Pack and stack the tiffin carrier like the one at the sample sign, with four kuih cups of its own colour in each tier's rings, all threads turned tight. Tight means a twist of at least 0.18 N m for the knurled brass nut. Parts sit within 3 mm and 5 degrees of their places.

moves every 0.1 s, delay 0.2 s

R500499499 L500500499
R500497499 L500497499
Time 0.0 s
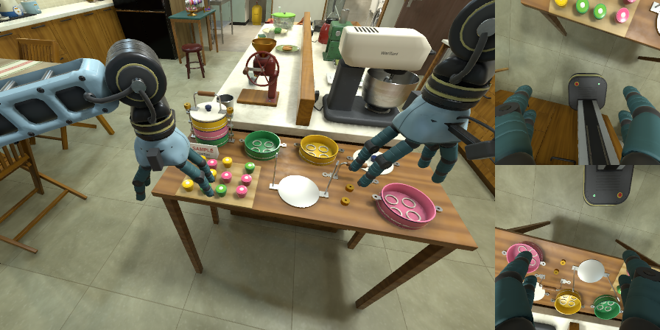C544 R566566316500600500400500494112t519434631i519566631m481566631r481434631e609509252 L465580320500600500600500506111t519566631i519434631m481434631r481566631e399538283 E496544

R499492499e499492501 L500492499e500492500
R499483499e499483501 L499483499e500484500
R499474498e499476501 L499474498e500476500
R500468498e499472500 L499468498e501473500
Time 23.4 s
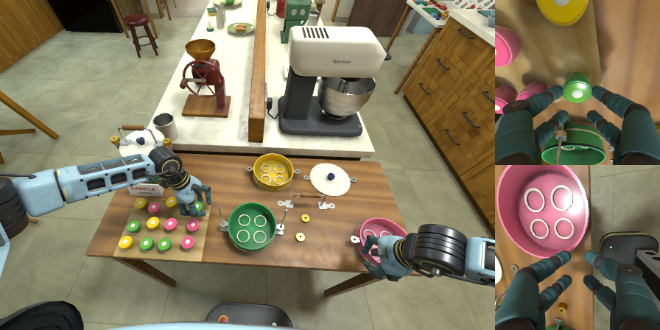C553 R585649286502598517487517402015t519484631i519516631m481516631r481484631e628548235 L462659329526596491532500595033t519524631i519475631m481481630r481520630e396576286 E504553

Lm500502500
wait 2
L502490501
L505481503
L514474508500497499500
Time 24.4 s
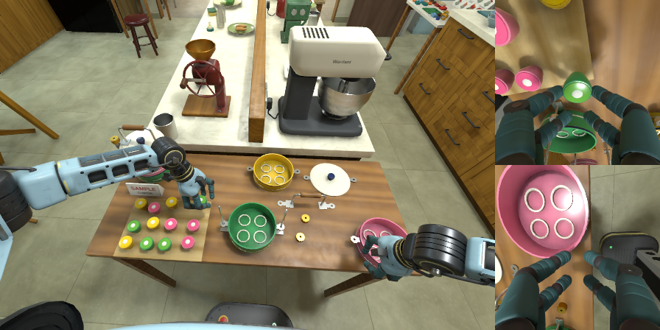C553 R585649286502598517487517402015t519484631i519516631m481516631r481484631e628548235 L468651333527596492528500596032t519524631i519475631m481485629r481516629e398575288 E504553

L552470512500470500500
L553469501500469500500
L551469489500468500500
L545474473501467500500
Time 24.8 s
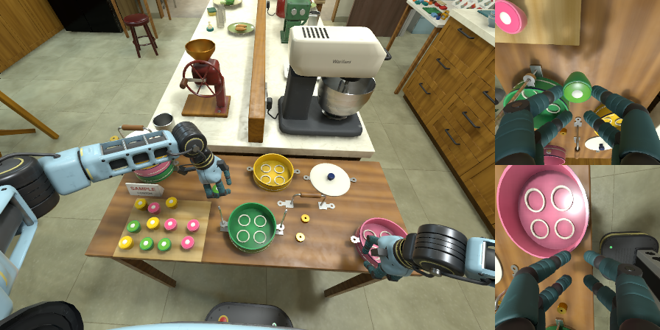C553 R585649286502598517487517402015t519484631i519516631m481516631r481484631e628548235 L483642338527596500499501600032t519524631i519475631m481486629r481516629e405574294 E504553

L536480460501467499500e512499507
L525490449500467499500
L515500444500468499500
L506513447499472499500
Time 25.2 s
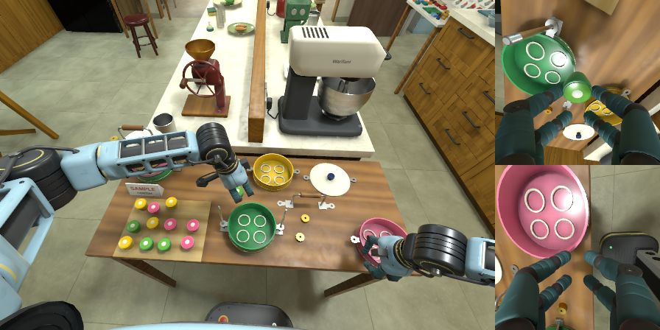C553 R585649286502598517487517402015t519484631i519516631m481516631r481484631e627548235 L497634332525596509467499595032t519524631i519475631m481486629r481516629e412574298 E504553

L501523455499479499500
L498530467499487499500
L498531479499493500500
L498523488
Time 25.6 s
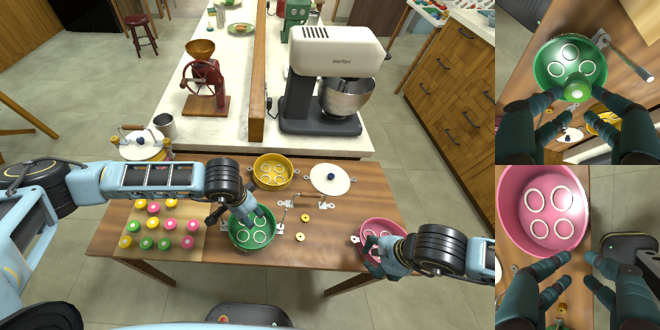C553 R585649286502598517487517402015t519484631i519516631m481516631r481484631e627548236 L500638314521596517437500578032t519524631i519475631m481486629r481516629e413578297 E504553

hold
hold
hold
hold
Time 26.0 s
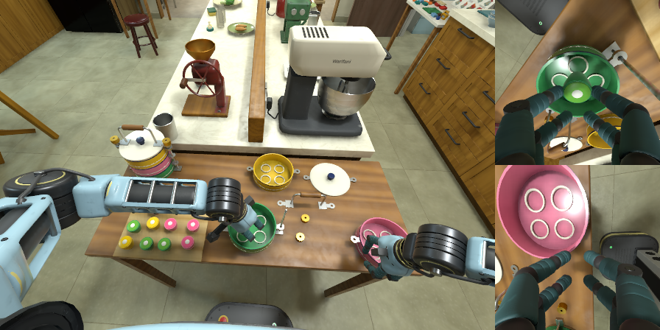C553 R585649286502598517487517402015t519484631i519516631m481516631r481484631e627548235 L500645310520596517434500575032t519524631i519475631m481486629r481516629e413582295 E504553

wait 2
L498510500501500500500
L498521500
L498528500
L499527499
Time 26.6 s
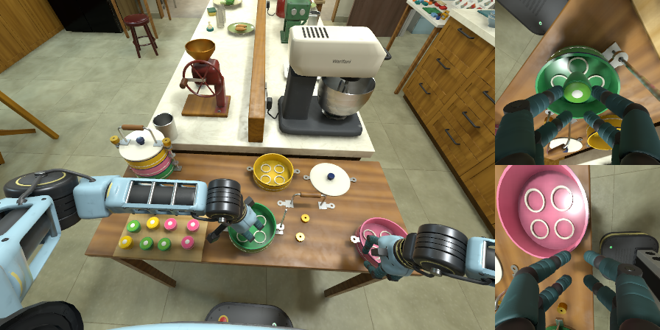C553 R585649286502598517487517402015t519484631i519516631m481516631r481484631e627548235 L500647310520596518434500575032t519524631i519475631m481486629r481516629e413583295 E504553

L499523499
L499518498t500495499i500507499
L499511499t500498500i500502500e501501499
Lt500501500i500499500m500499500r500501500
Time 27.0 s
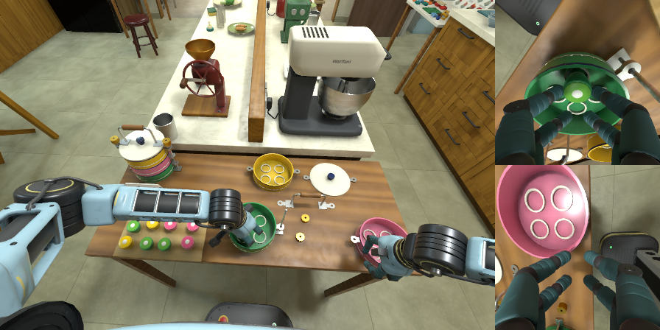C553 R585649286502598517487517402015t519484631i519516631m481516631r481484631e627548235 L500655310520596518434500575032t519524631i519475631m481486629r481516629e414586293 E504553

Lt500504500i500497500m500496500r500503500
Lt500505499i500495499m500494500r500506500
Lt500506499i500494499m500488501r500510501
Lt500503500i500498500m500489502r500510502
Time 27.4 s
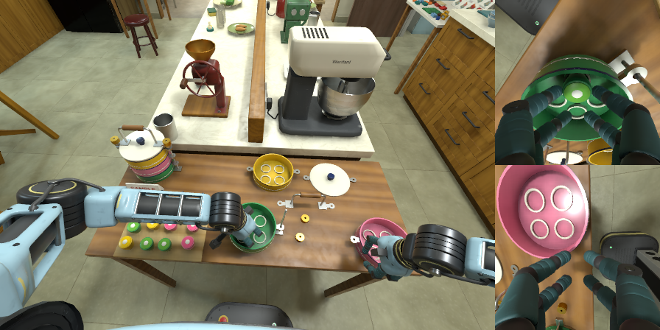C553 R585650286502598517487517402015t519484631i519516631m481516631r481484631e627549235 L500658310520596518434500575037t519526631i519473632m481484629r481518629e414587293 E504553

Lm500491501
Lm500495501r500505501
hold
Lm500498501
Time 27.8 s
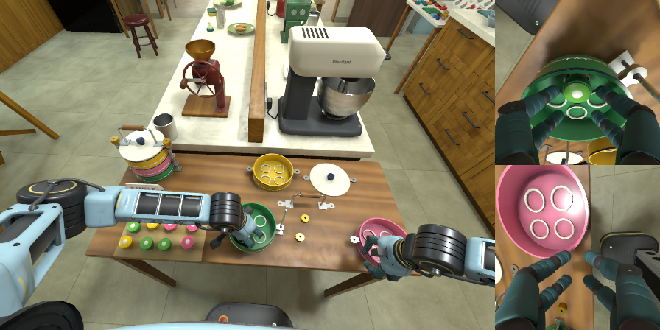C553 R585650286502598517487517402015t519484631i519516631m481516631r481484631e627549235 L500658310520596518434500575045t519531631i519469631m481473630r481528631e414587293 E504553

hold
Lm500499500
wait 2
L499489499
L499478499
L499467499
L499460500
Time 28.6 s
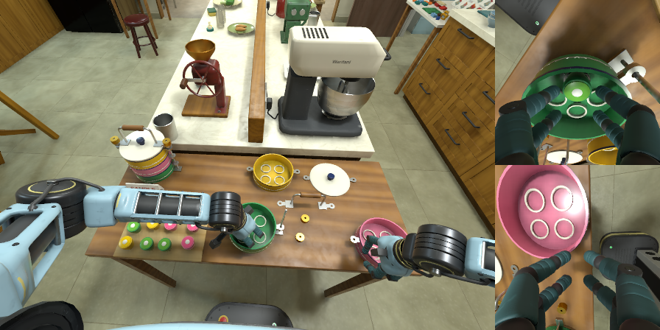C553 R585650286502598517487517402015t519484631i519516631m481516631r481484631e627549235 L500657310520596518434500575044t519530631i519470631m481470631r481529631e414587293 E504553

L499455500
L498451500e495480509
L495448501501502499500e492477508
L489446504501505498500e486473505
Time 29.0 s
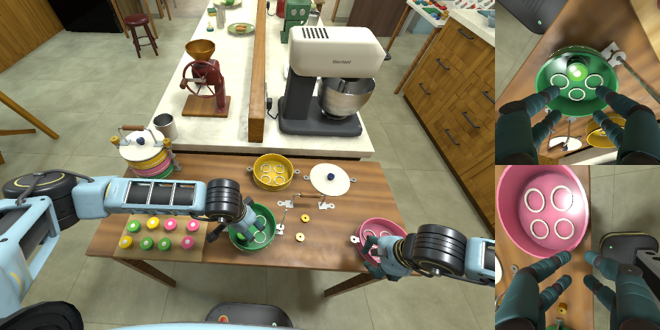C553 R585650286502598517487517402015t519484631i519516631m481516631r481484631e627549235 L500643310520596518434500575044t519530631i519470631m481470631r481529631e413583294 E504553

L475451508502511497500
L461460511503516496500
L447478510504520494500
L439495508504522493500
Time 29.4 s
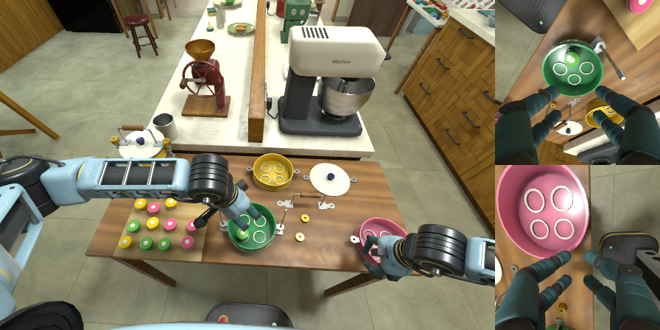C553 R584649286502598517487517402015t519484631i519516631m481516631r481484631e627548235 L495626312524595518440500580044t519530631i519470631m481470631r481529631e407574296 E504553

L436510502503522493500
L436519497503522493500
L438526491503520494500
L441530487503518495500
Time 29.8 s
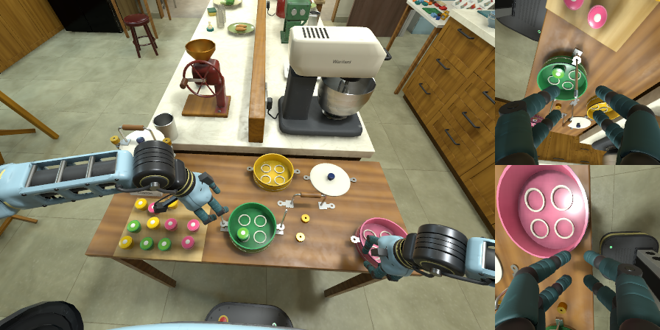C553 R585649286502598517487517402015t519484631i519516631m481516631r481484631e628548235 L477625314535592514461501592044t519530631i519470631m481470631r481529631e388567281 E504553

L444533483502512497500
L448534479501507498500
L454533477
L460531476
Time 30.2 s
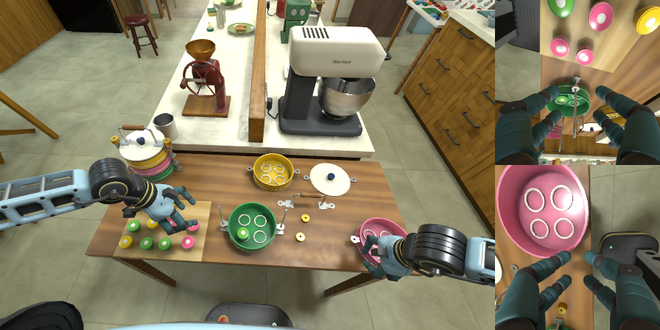C553 R585649286502598517487517402015t519484631i519516631m481516631r481484631e628548236 L458635311543590509479500598044t519530631i519470631m481470631r481529631e377561263 E504553

L467528477
L475525480
L484517487
L492509493
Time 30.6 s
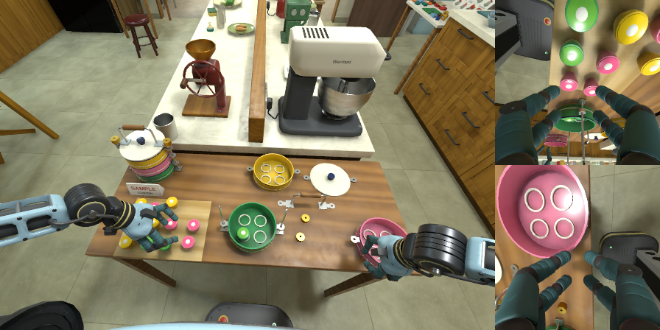C553 R585649286502598517487517402015t519484631i519516631m481516631r481484631e628549236 L445645303544589509480500598044t519530631i519470631m481470631r481529631e374556253 E504553

hold
hold
hold
L501507499
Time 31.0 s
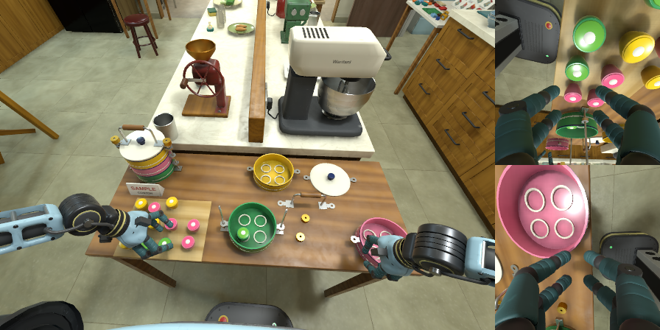C553 R585649286502598517487517402015t519484631i519516631m481516631r481484631e628549235 L442648301544590509480500598044t519530631i519470631m481470631r481529631e374555251 E504553

L501515499
L500521499
L500521499
L500519498
L500515498
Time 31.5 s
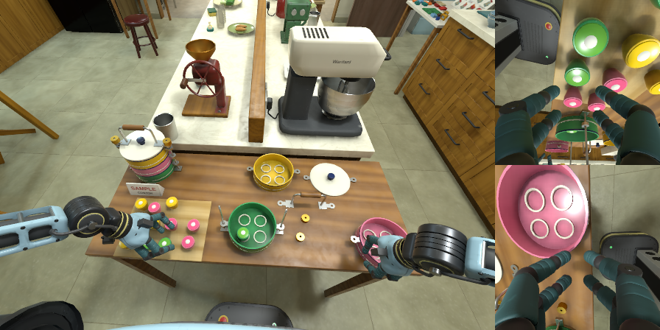C553 R585649287502598517487517402015t519484631i519516631m481516631r481484631e628549236 L442652301544590509480500598044t519530631i519470631m481470631r481529631e374557253 E504553

L500510498
hold
hold
L500500500t500494500i500505500m500506500r500495500
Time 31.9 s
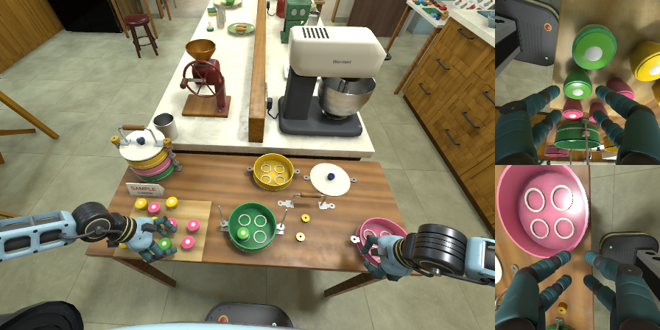C553 R585649286502598517487517402015t519484631i519516631m481516631r481484631e628549235 L442658301544590508480500598044t519530631i519470631m481470631r481529631e375560255 E504553

Lt500490500m500510500
Lt500495500i500505500m500505500
Lt500495500i500506500m500505500r500495500
Lt500501500i500501500m500503500r500495500
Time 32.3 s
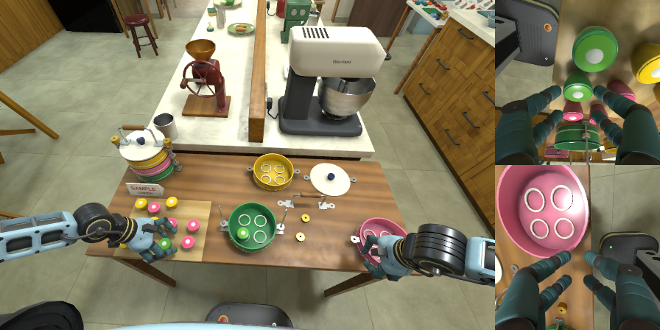C553 R585649286502598517487517402015t519484631i519516631m481516631r481484631e628549235 L442658301543590509480500598036t519525631i519473631m481474631r481527631e375561255 E504553

Lt500499500i500502499m500501500r500498500
Lt500495499i500507498m500504499r500496499
Lt500493498i500511497m500507498r500494498
Li500510498
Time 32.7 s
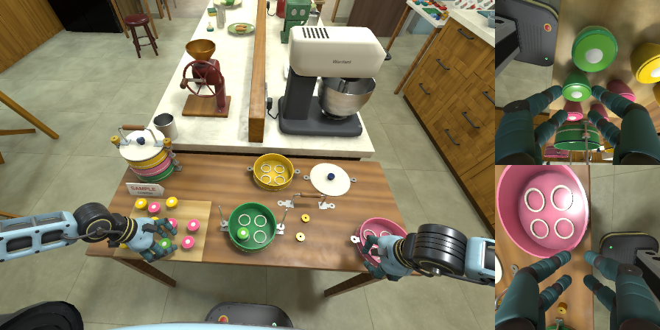C553 R585649286502598517487517402015t519484631i519516631m481516631r481484631e628549235 L442658301543590509480500598035t519525632i519473632m481479631r481522631e375561255 E504553

Lt500493498i500511497m500506498
Lm500503499r500497499
Li500511498
Lr500499500
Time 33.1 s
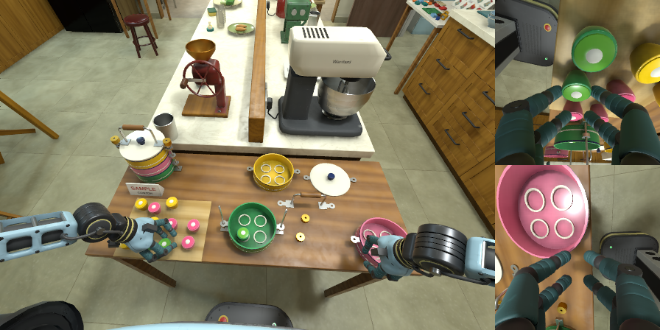C553 R585649286502598517487517402015t519484631i519516631m481516631r481484631e628549235 L442658301543590509480500598032t519523631i519474631m481486629r481516629e375561255 E504553

hold
hold
L500489500
L501479502
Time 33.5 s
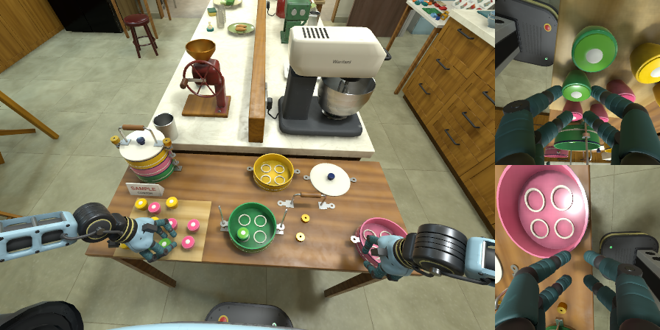C553 R585649286502598517487517402015t519484631i519516631m481516631r481484631e628549235 L442658301543590509480500598032t519523631i519474631m481486629r481515629e375561255 E504553

L503470509500502501500
L506466518500505500500
L511465529500511500500
L517466538500518500500
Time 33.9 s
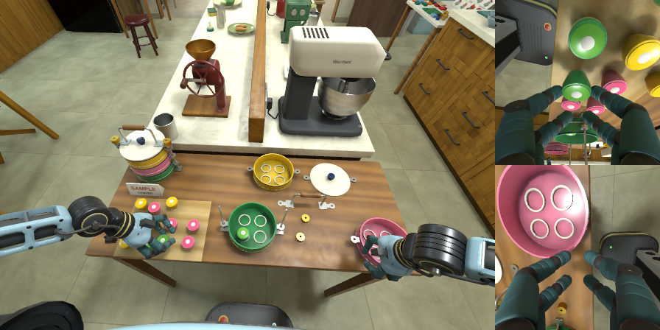C553 R585649286502598517487517402015t519484631i519516631m481516631r481484631e628549236 L442652303543590508481500598032t519523631i519474631m481486629r481515629e374558254 E504553

L524468543500523500500e514514541
L531470545500527500500
L538472543500528500500
L544474539500529499500
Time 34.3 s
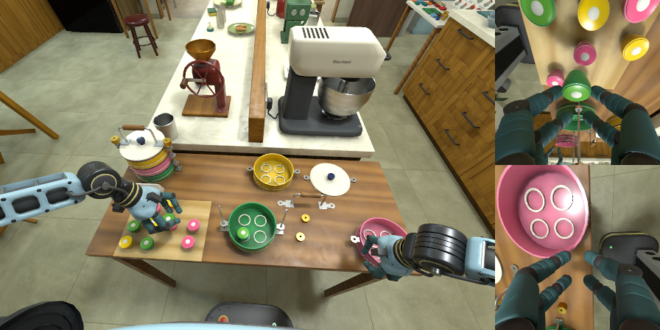C553 R585649287502598517487517402015t519484631i519516631m481516631r481484631e628549236 L448641315544590499501500600032t519523631i519474632m481486629r481515629e376561261 E504553

L550477531501529499500
L556480522501529499500
L560483511501528500500
L562487501501528500500
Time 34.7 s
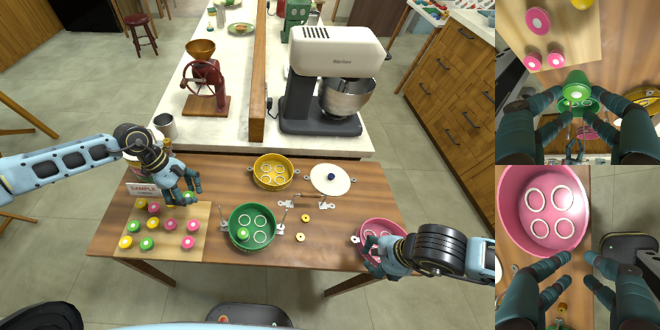C553 R585649286502598517487517402015t519484631i519516631m481516631r481484631e628548235 L463633327542590485534500594032t519523631i519474632m481486629r481515629e386566279 E504553

L562492490501527500500
L559496483500526500500
L553501477500521500500
L546506475500515500500e535505517
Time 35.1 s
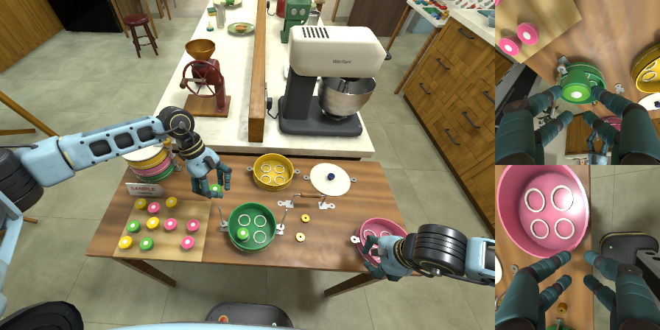C553 R585649286502598517487517402015t519484631i519516631m481516631r481484631e628548235 L483629327535590472562500578032t519523631i519474632m481486629r481515629e402569294 E504553

L536513477501509499500
L525517481
L514514488
hold
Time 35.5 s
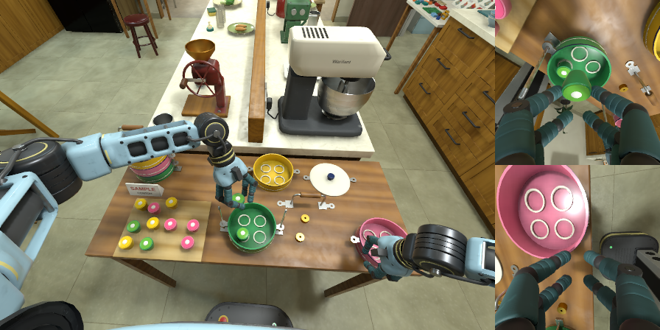C553 R584650286502598517487517402015t519484631i519516631m481516631r481484631e627548235 L497632320529590467575500567032t519523631i519474632m481486629r481515629e414571300 E504553

L501503497500500500500
hold
hold
hold
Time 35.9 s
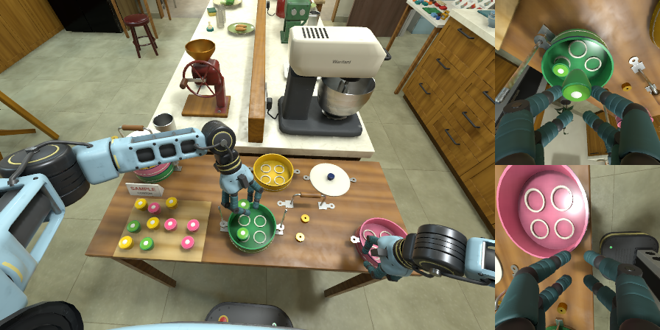C553 R585650286502598517487517402015t519484631i519516631m481516631r481484631e628549235 L500635318529590467575500566032t519523631i519474632m481486629r481515629e417573301 E504553

L499509500
L499519500
L500529500
L500533500
L499535499
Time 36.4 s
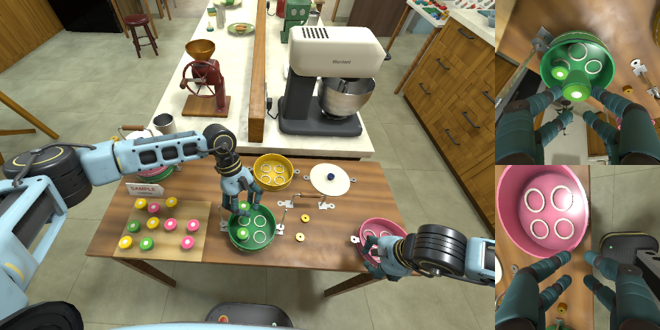C553 R585650286502598517487517402015t519484631i519516631m481516631r481484631e627548235 L500639318529590467575500566032t519523631i519474632m481486629r481515629e417574301 E504553

L499533499
L498529499
L499525499
L499520499
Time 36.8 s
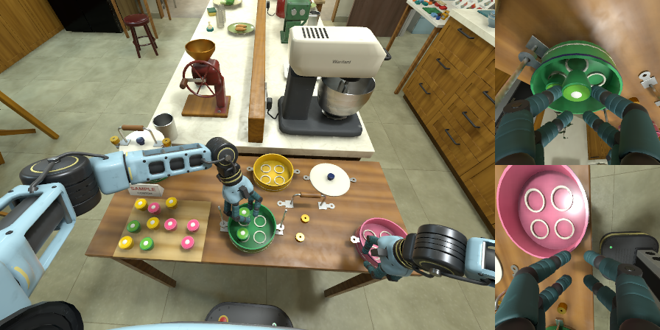C553 R585650286502598517487517402015t519484631i519516631m481516631r481484631e627548235 L500650318529590466575500566032t519523631i519474632m481486629r481515629e420579300 E504553

L499516499t500495499i500508498
L499510499t500498500i500503500
Lt500501500i500499500m500499500r500501500
Lt500503500i500497500m500497500r500503500
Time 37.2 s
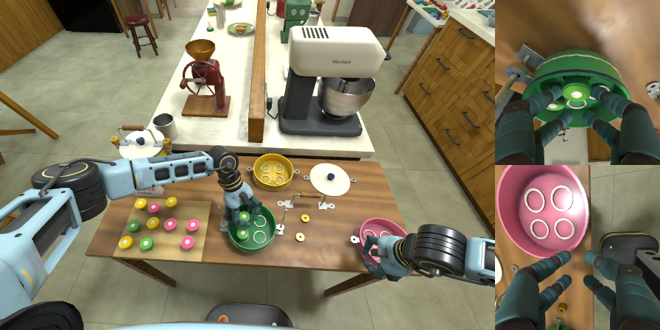C553 R585650286502598517487517402015t519484631i519516631m481516631r481484631e627548235 L500657318529590467575500566033t519523631i519474632m481486629r481515629e422582299 E504553

Lt500505499i500495499m500494500r500506500
Lt500507499i500493499m500487501r500511501
Lt500504500i500498500m500488502r500511502
Lm500490502r500509502
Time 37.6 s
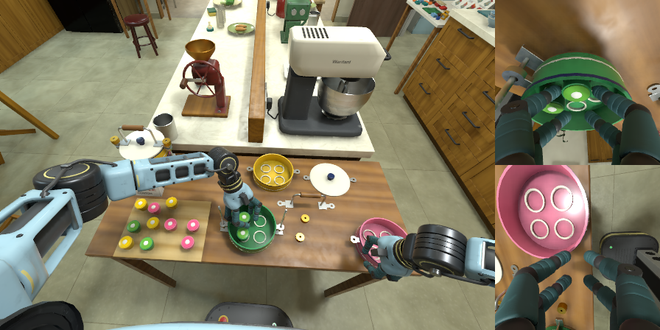C553 R585650286502598517487517402015t519484631i519516631m481516631r481484631e627548235 L500657318529590467575500566040t519527631i519470631m481483629r481519629e422583299 E504553

Li500502500
Lm500497501
Lm500498500
Lr500501500
Lm500499500
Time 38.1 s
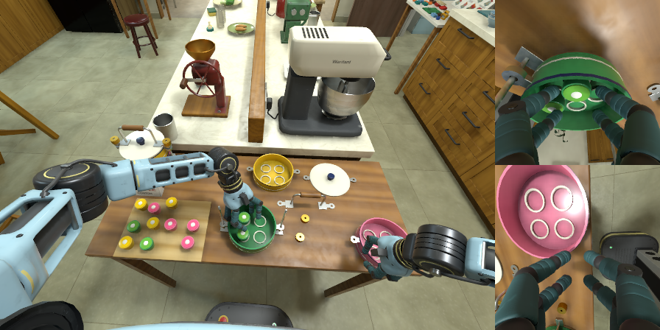C553 R585650286502598517487517402015t519484631i519516631m481516631r481484631e627548235 L500657318529590467575500566044t519530631i519469631m481471631r481529631e422583299 E504553

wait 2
L499488499
L499476499
L499464499
L499457499
L499452499
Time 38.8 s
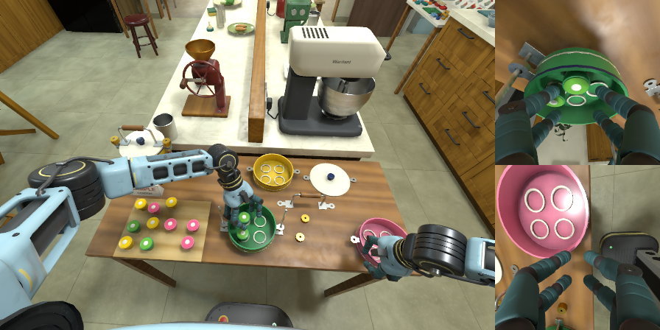C553 R585650286502598517487517402015t519484631i519516631m481516631r481484631e627548235 L500654318529590467575500566044t519530631i519469631m481470631r481530631e421581299 E504553

L498449498
L492448493
L484449485500501500500
L471455476500501501500
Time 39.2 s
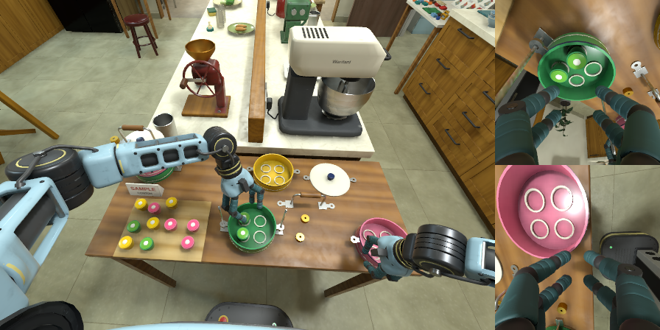C553 R585650286502598517487517402015t519484631i519516631m481516631r481484631e627548235 L500637318529590467575500566044t519530631i519469631m481470631r481530631e418575300 E504553

L458464468500502501500
L447475465500502501500
L441485464500503501500
L437495467501503502500
